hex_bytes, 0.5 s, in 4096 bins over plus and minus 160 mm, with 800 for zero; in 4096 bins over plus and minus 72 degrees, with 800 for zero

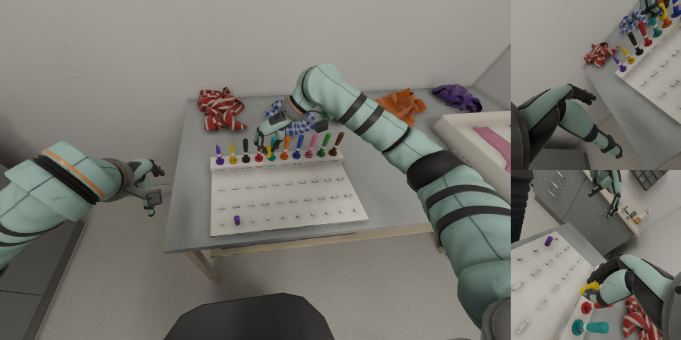R 45 389 378, 1 100 -1, -100 1 -9, 9, tips 13 29 104, 20 49 105, 6 51 105. L -210 363 223, 0 100 0, 13 0 -99, 81, tips 13 10 103, 18 -89 104, 3 -90 105. Base. Camera 540, 2 79 62, 100 -2 0

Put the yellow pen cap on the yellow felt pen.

57BC997C1800800800FFF8008008008008008008008008007F37FF803800800800000800800800800800800800800800800800800
